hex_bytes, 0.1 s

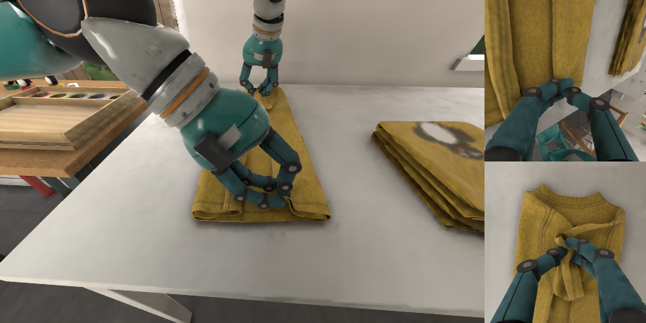R 37 173 485, -8 93 36, 99 2 16, 0, tips 0 -4 145, 12 8 148, -12 11 143. L 52 179 141, 63 78 -3, 77 -63 -5, 0, tips 0 0 145, 12 4 143, -12 -7 146. Base. Head 3 42. Camera 214, 0 67 74, 100 0 0

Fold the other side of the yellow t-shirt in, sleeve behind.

800800800800800800FFF8007CA8228008288188008208138008077F6800800800FFF80084082B8007CC81E8007C681F800800800800800
